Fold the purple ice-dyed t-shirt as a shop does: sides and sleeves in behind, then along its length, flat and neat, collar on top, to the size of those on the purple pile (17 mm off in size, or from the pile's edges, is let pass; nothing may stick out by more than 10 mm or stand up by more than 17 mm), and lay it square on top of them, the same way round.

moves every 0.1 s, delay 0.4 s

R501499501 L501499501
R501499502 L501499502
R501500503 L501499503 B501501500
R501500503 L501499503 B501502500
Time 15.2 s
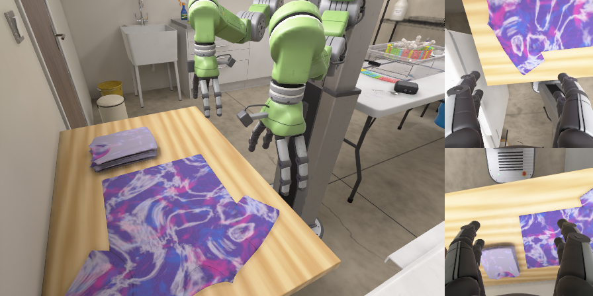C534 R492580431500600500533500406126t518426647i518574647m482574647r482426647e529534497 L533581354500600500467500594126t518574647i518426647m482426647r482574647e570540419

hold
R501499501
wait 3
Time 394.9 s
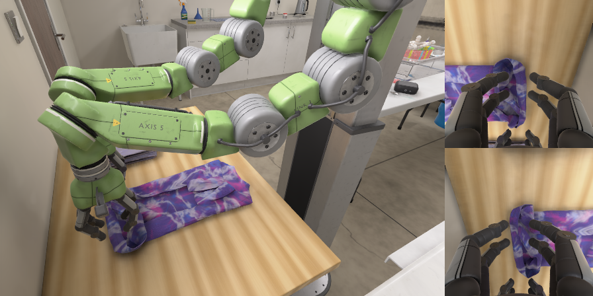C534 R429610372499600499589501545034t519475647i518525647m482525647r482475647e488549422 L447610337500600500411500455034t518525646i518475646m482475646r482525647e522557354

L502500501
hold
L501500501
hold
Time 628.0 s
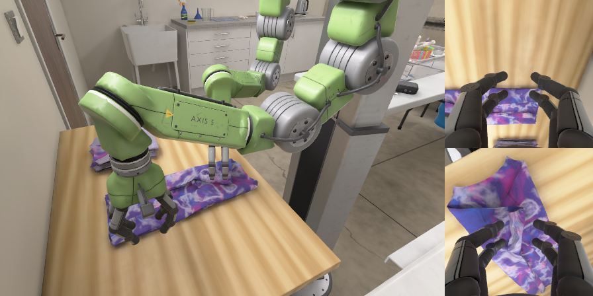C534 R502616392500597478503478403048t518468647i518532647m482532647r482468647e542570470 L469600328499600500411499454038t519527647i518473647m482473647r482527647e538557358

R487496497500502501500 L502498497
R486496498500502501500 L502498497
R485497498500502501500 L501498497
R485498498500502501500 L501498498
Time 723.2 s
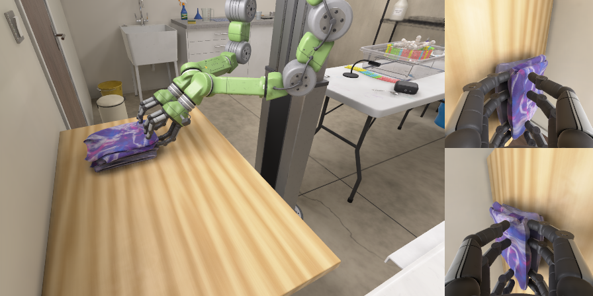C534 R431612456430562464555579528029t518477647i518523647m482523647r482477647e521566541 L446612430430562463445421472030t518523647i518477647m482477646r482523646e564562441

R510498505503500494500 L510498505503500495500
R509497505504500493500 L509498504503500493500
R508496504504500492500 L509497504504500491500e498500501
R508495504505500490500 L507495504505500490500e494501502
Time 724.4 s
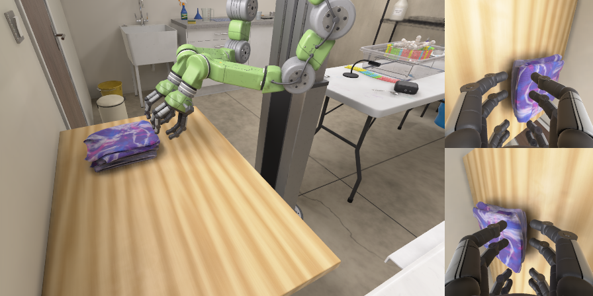C534 R440608461449582473573558537038t518473647i518527647m482527647r482473647e519565538 L454608434449582473427442463038t518527647i518473647m482473647r482527646e562560441

R500497500501500498500
hold
hold
R499501499501500499500 L500500500500500499500
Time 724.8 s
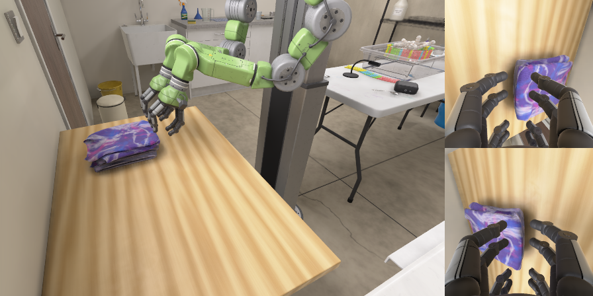C534 R439605460461590479580544541038t518473647i518527647m482527647r482473647e513564530 L453605434461590480420456459038t518527647i518473647m482473647r482527646e554558442

R497502498502500498500 L497501498501500498500
R495502497502500496500 L495502497502500497500
R496503498502500496500 L495502497502500496500
R496503497502500495500 L495503498502500495500
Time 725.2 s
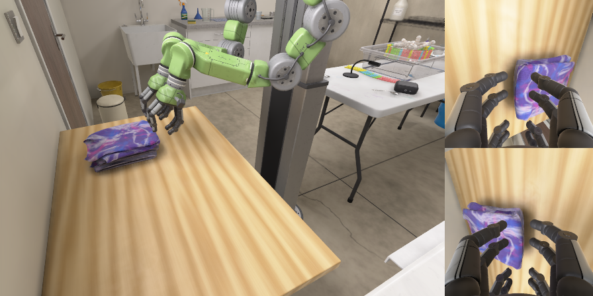C534 R439605460463591480581542541038t518473647i518527647m482527647r482473647e513564529 L453605434463591481419458458038t518527647i518473647m482473647r482527646e552558442

R496505498502500495500 L495504497502499495500
R496505498503500495500 L496505497503499494500
R496507498503500494500 L496506498503500494500
R496507497503500494500 L496508498503500494500
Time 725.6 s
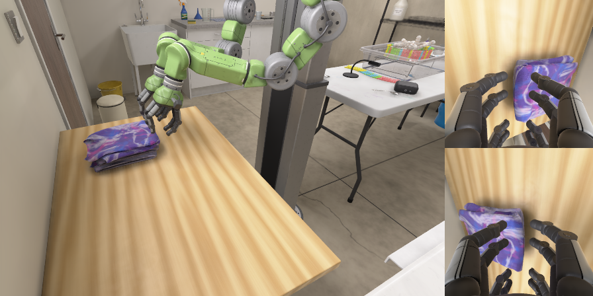C534 R437606459467593483582537543038t518473647i518527647m482527647r482473647e509564526 L451606433467593483417463458038t518527647i518473647m482473647r482527646e549557442

R497509498503500494500 L497509498503500494500
R498509499503500495500 L498509499503500495500
R499509500502500495500 L499509499503500495500
R500509500502500495500 L500509499502500495500
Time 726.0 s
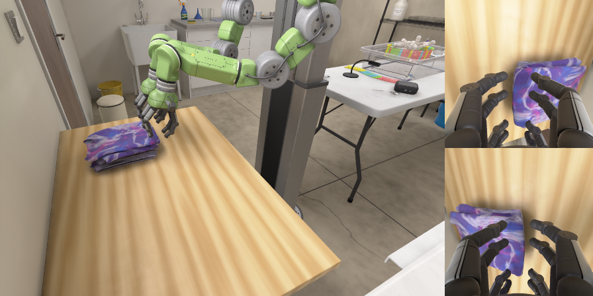C534 R436608458474596487585529544038t518473647i518527647m482527647r482473647e505563521 L449608431475596486415471456038t518527647i518473647m482473647r482527646e542556441

R500510500502500495500 L500509499502500496500
R500508499502500496500 L499508500502500496500
R500507500502500497500 L500507500502500497500
R501505500 L500504500
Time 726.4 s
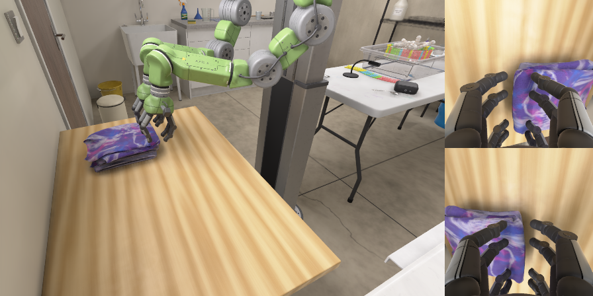C534 R434612458482598491587520545038t518473647i518527647m482527647r482473647e500562517 L448612431483598491413480454038t518527647i518473647m482473647r482527646e536555441

R501504501t500503500i500498500m500498500r500502501 Lt500497500i500502500m500503500r500498501
R501504500500500500500t500506498i500492498m500491497r500506499 L500503500t500493498i500510497m500510497r500491498
R499504500t500512496i500483495m500482494r500516496 L499503500499500500500t500485495i500522493m500521493r500480494
R499504500500500501500t500521492i500471488m500470487r500528489 L499503499499500501500t500476491i500533486m500533486r500467486
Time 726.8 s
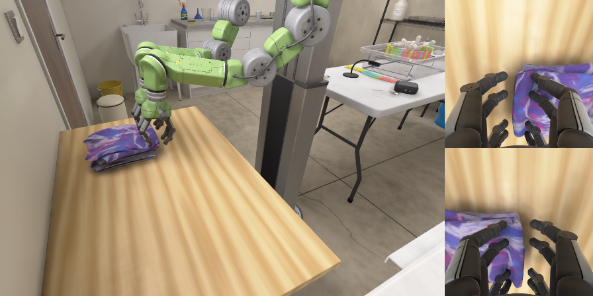C534 R434616457488599493588514545038t518473647i518527647m482527647r482474646e497561515 L448615430488599493412486454038t518527647i518473647m482473647r482526646e532554440

R500504500500500501500t500525489i500467483m500467483r500535483 L500503499499500502500t500475489i500533483m500533484r500465483
R501503500499500502500t500521491i500473486m500473486r500531485 L501501499499500502500t500480492i500524488m500524488r500473487
R501502501499500502500i500479489m500478489r500527487 L501501500499500502500t500482492i500522489m500522489r500475488
R501503501499500503500t500518492m500477489 L500502500498500502500
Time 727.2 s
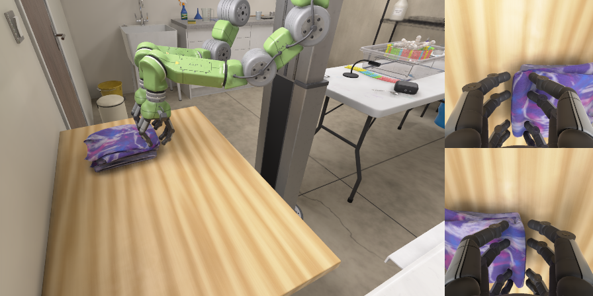C534 R434616457487599493588515545026t518478645i518520645m482519645r482478645e497561514 L447616430488599493412486454023t518521645i518482644m482481644r482520645e532554440

R500503500499500503500t500519491i500478488m500476487r500527486 L499502499498501503500t500481491i500525487m500524488r500473486
R499503500499500504500t500520490i500476486m500474485r500529484 L499502499498501504500t500479490i500526485m500526486r500471484
R499503500498500504500t500520490 L499502498497500505500i500527485
R499503499497500505500t500521490i500475486m500473485 L498502498497500505500t500478489i500528484m500528485r500470483
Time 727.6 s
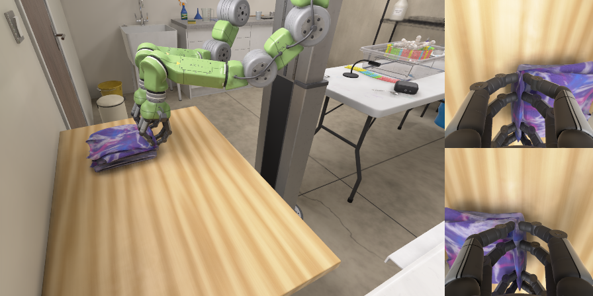C534 R432616456484598491588518545002t518488643i518506640m482507641r482489642e498561515 L446616430484598492413482454004t518512643i518492642m482492641r482510642e533555440

R498503499497500506500r500529483 L498503498497500505500m500528484r500470482
R498503499498500505500r500530483 L499503499497500505500t500478488
R497503500498500505500t500521489i500474485m500472485 L499503498497500505500t500477488i500529483m500528484r500469482
R497504500499500504500i500473484m500472484r500531482 L498502498498500504500
